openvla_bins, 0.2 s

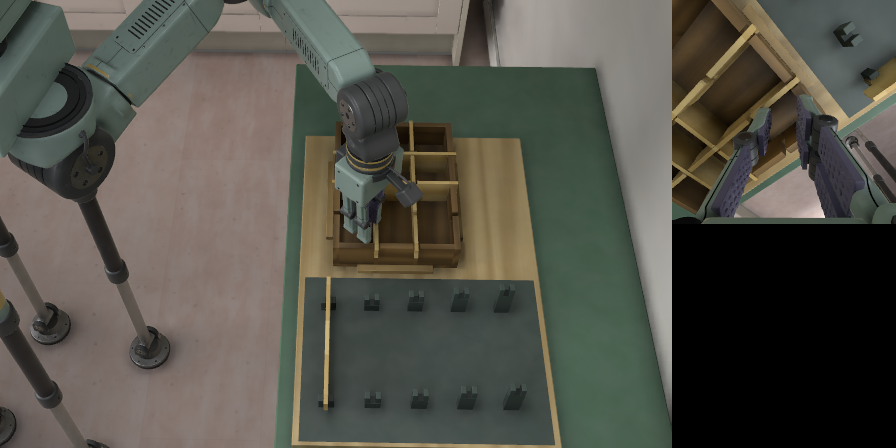R 44 -6 1284, 0 57 82, -68 60 -42, 24. Camera 1147, 0 -57 -82

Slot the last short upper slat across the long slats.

120 148 114 129 145 153 51
